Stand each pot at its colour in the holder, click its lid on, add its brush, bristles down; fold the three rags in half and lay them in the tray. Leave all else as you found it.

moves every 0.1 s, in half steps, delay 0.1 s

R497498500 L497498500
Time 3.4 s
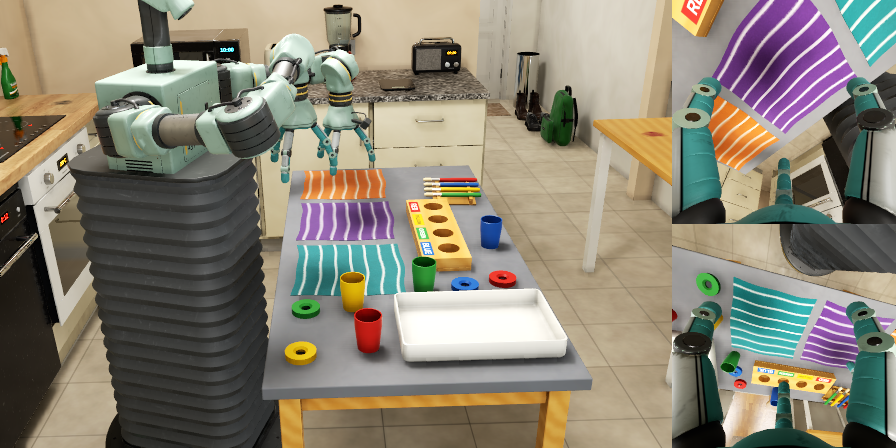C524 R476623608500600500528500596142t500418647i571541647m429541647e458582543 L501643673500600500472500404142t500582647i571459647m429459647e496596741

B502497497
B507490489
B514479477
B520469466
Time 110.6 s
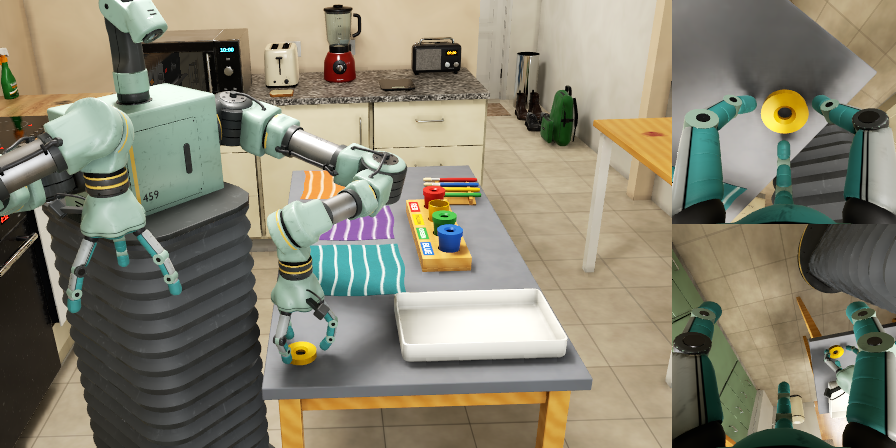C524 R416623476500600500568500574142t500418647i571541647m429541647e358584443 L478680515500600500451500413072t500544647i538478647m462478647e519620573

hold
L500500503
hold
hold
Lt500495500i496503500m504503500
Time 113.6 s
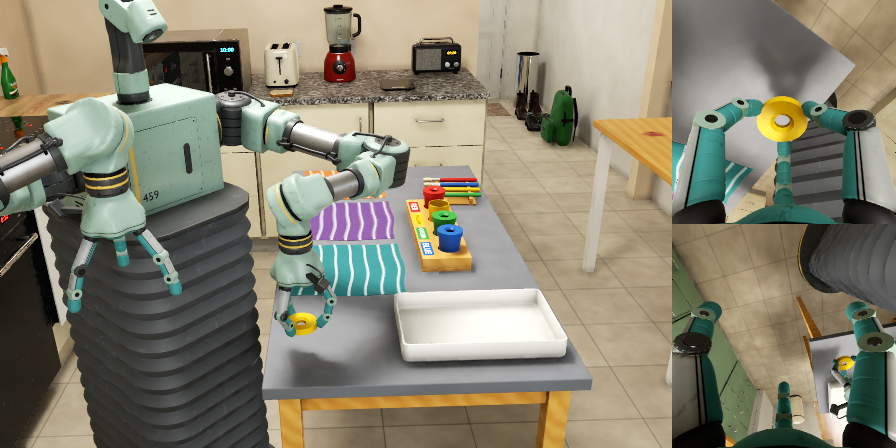C524 R416623476500600500568500574142t500418647i571541647m429541647e358584443 L479662516500600500451500413052t500531646i530482646m469482646e521607573

L547442579e536466578
L557472599e540490607
L564488606
L566494608
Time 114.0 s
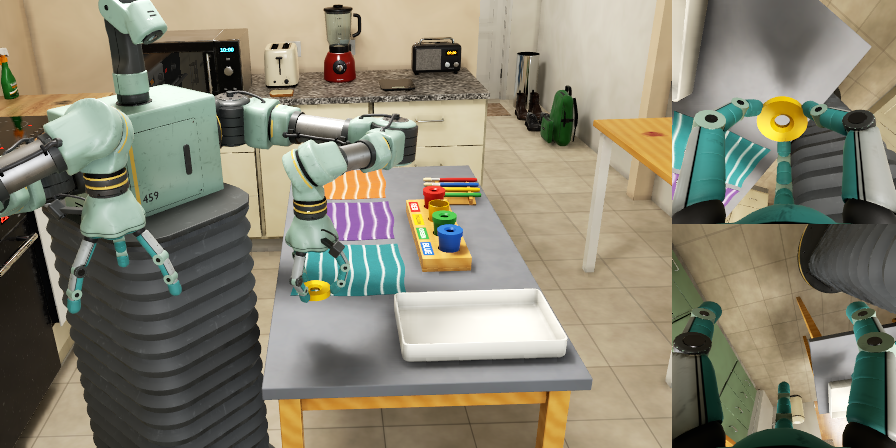C524 R416623476500600500568500574142t500418647i571541647m429541647e358584443 L488655530500600500451500413052t500531646i530482646m469482646e528603588

L564498606
L563500608
L563498608m531515485
L563498608
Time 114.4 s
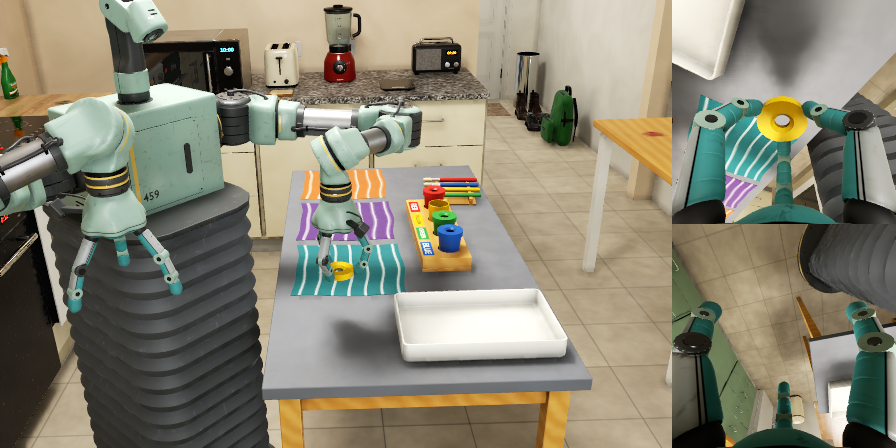C524 R416623476500600500568500574142t500418647i571541647m429541647e358584443 L500655548500600500451500413052t500531646i530482646m469482646e531601611

L564498606
L564498606
L564498606
L561498606
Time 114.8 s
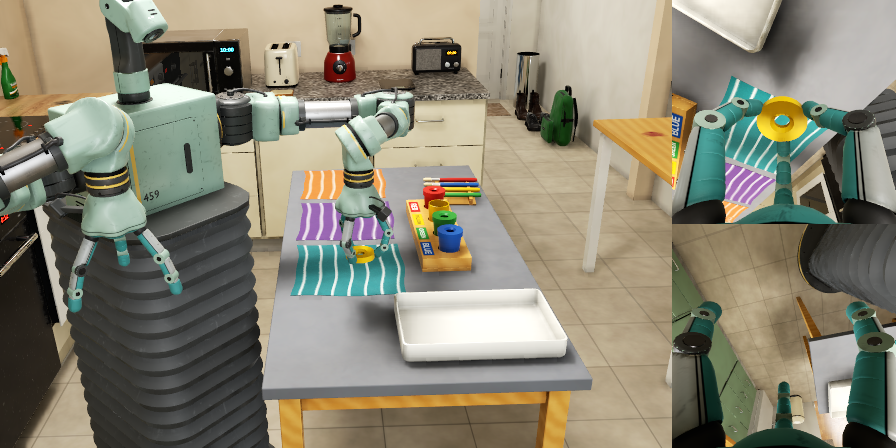C524 R416623476500600500568500574142t500418647i571541647m429541647e358584443 L511655566500600500451500413052t500531646i530482646m469482646e529599635

L561498606
L563498605
L563498605
L563498605
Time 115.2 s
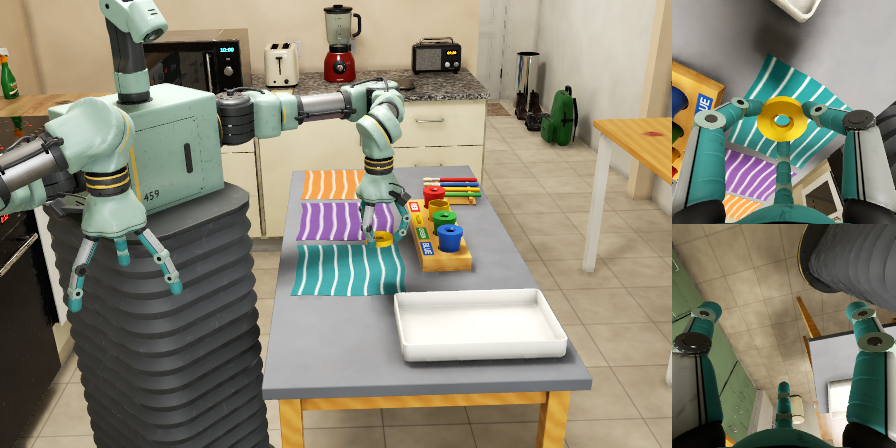C524 R416623476500600500568500574142t500418647i571541647m429541647e358584443 L522655584500600500451499413052t500531646i530482646m469482646e521598655

L563496605
L564496606
L564496606t500479492i468515485
L563498605
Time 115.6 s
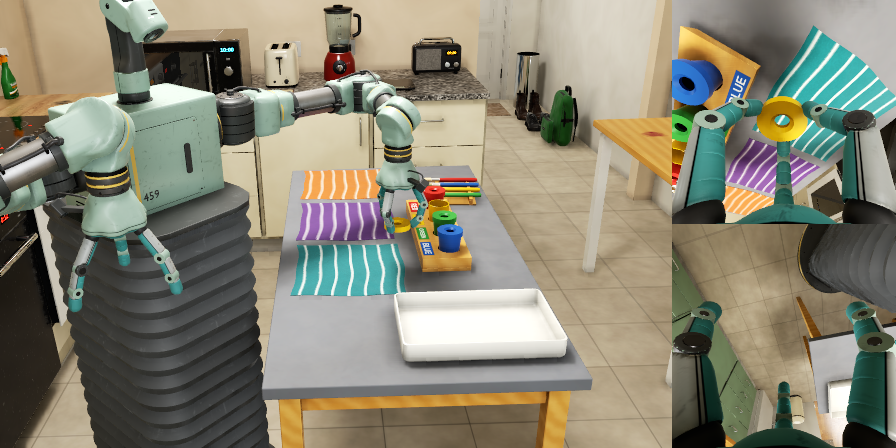C524 R417623476500600500568500574142t500418647i571541647m429541647e358584443 L533655602499600499451499413052t500531646i530482646m469482646e512597669

L563498605
L563498605
L561496606
L561496606
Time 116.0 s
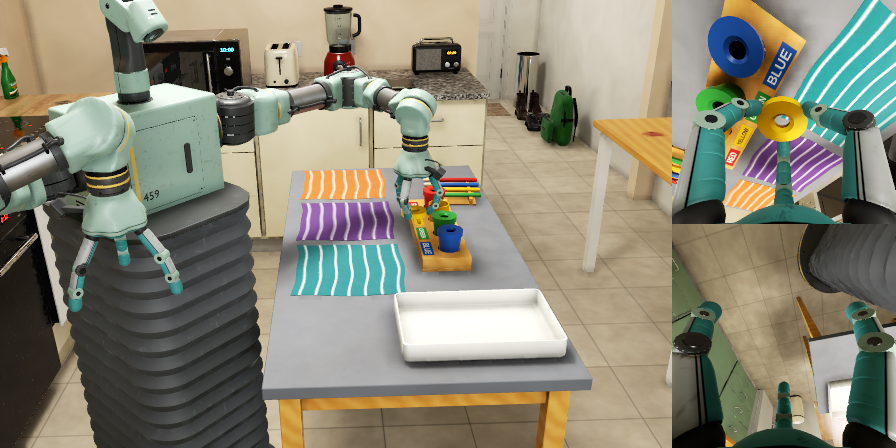C524 R417623476500600500568500574142t500418647i571541647m429541647e358584443 L544655620499600499451499413052t500531646i530482646m469482646e504596678

L561496606
L561498604
L559498601
L554498589
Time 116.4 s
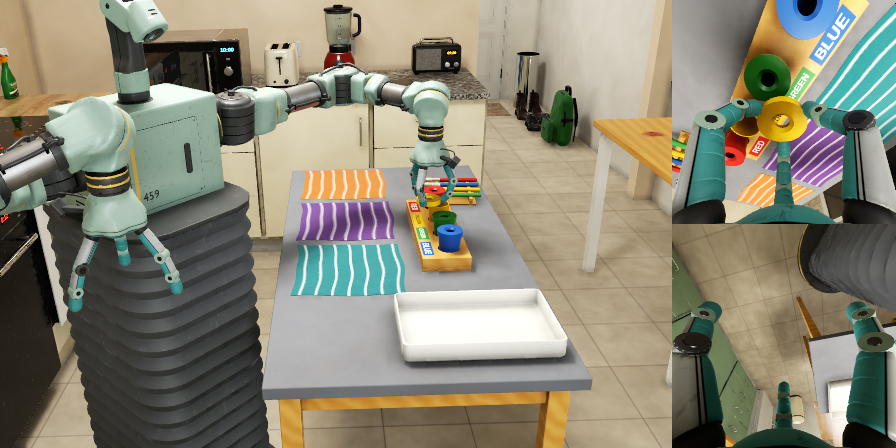C524 R417623476500600500568500574142t500418647i571541647m429541647e358584443 L555656637499600499451499413052t500531646i530482646m469482646e500596682

L544500576
L529506552
L514512530
L504512513
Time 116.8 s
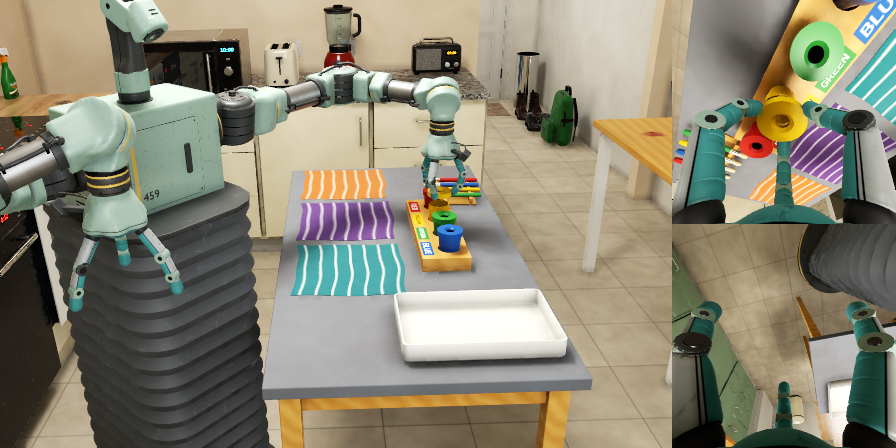C524 R417623476500600500568500574142t500418647i571541647m429541647e358584443 L562657648499600499451499413052t500531646i530482646m469482646e500595682

L500506503501500499500
hold
hold
L497496500
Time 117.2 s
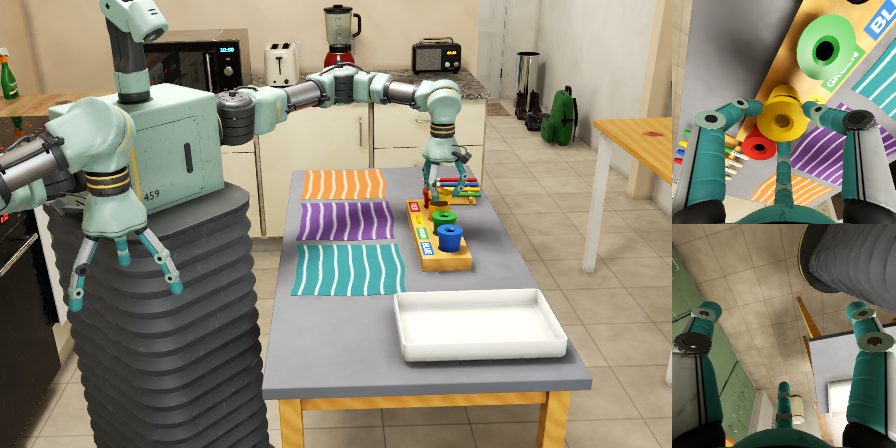C524 R417623476500600500568500574142t500418647i571541647m429541647e358584443 L562658648500600500451500413052t500531646i530482646m469481646e500595682

Lm531514485
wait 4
L494496497
hold
hold
hold
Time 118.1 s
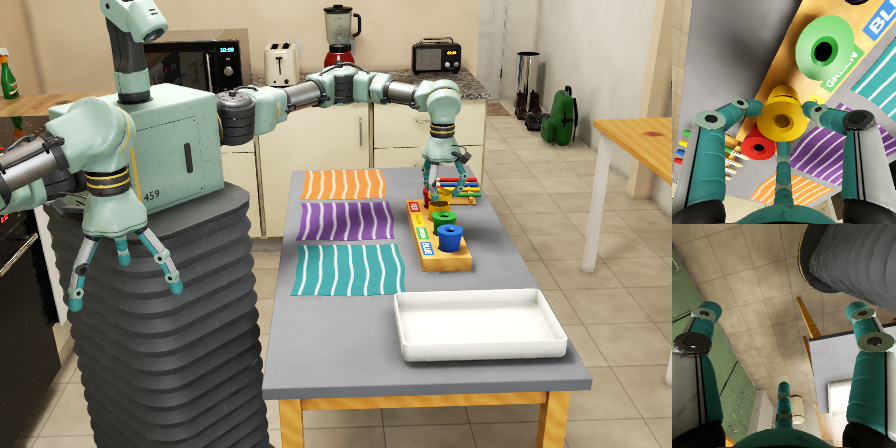C524 R417623476500600500568500574142t500418647i571541647m429541647e358584443 L562658648500600500451500413052t500531646i530482646m469481646e500595682

L496504498
L494512500
L494518500
L494516500
L496514498
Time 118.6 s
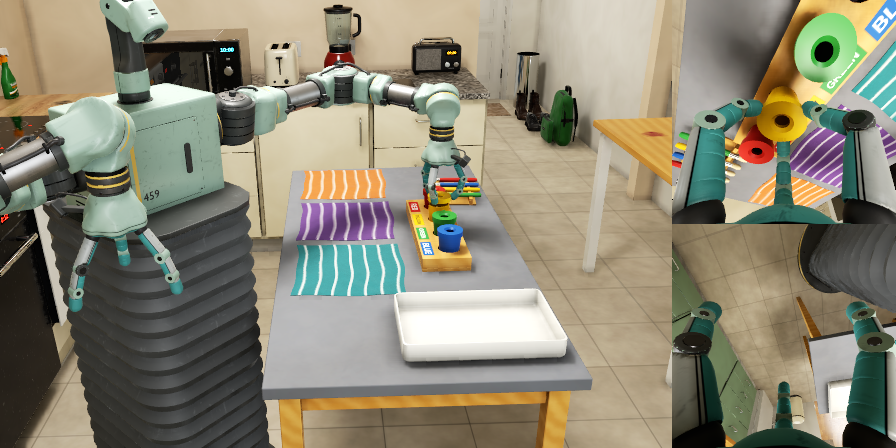C524 R417623476500600500568500574142t500418647i571541647m429541647e358584443 L562661648500600500451500413052t500531646i530482646m469481646e500596682

L496512498
L497512500
L497510500
L497510500
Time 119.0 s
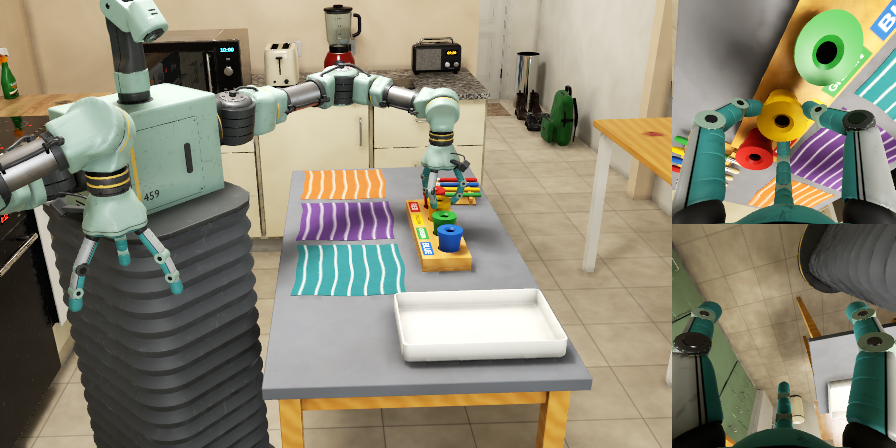C524 R417623476500600500568500574142t500418647i571541647m429541647e358584443 L561663648500600500451500413052t500531646i530482646m469481646e500596682

L497508500
L497506500
hold
hold
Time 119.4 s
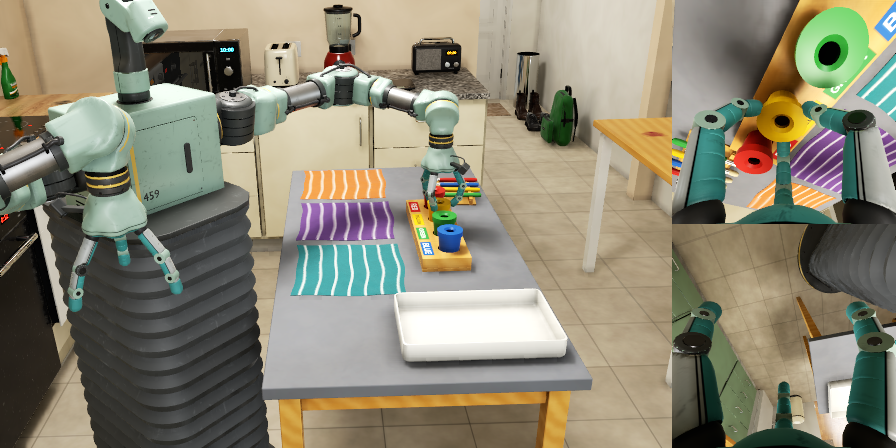C524 R416623476500600500568500574142t500418647i571541647m429541647e358584443 L561665648500600500451500413052t500531646i530482646m469481646e500596682

hold
L497504500
L497508500
L497510500
L497514500
L499516501
